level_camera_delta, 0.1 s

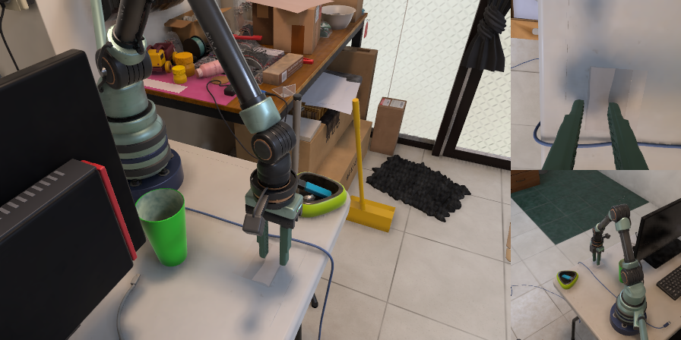R 15 506 414, 0 100 0, -89 0 45, 27. Camera 541, -2 61 79, 100 4 0

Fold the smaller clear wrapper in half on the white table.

R501493499500500500511
